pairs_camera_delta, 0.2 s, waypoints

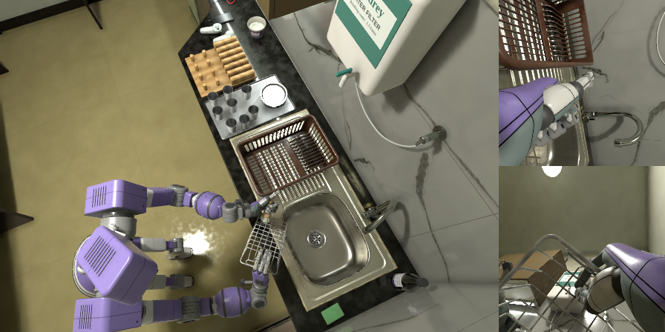R 59 341 1199, 29 -94 17, -20 -23 -95, 0, tips 18 50 119, 23 64 124, 3 55 126, -12 61 122. L 140 188 1273, 89 31 -33, -45 55 -70, 0, tips 68 -93 79, 22 -40 60, 6 -37 53, -11 -35 49. Base. Camera 2293, -2 -35 -94

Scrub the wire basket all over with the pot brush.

R: position x=+2 y=-2 z=+0 rotation rx=-0.2 ry=-0.2 rz=+0.4 thumb thumb_x=+1 thumb_y=+13 thumb_z=-7 index index_x=-2 index_y=-17 index_z=-6 middle middle_x=+1 middle_y=-10 middle_z=-5 ring ring_x=+1 ring_y=-5 ring_z=-2 | L: position x=+5 y=-10 z=+12 rotation rx=+0.0 ry=+0.0 rz=-0.6 thumb thumb_x=-4 thumb_y=-2 thumb_z=+0 index index_x=+0 index_y=-3 index_z=-3 middle middle_x=-1 middle_y=-5 middle_z=+0 ring ring_x=-1 ring_y=-3 ring_z=-2 | base forward=+0 left=+0 turn_left=+0.0
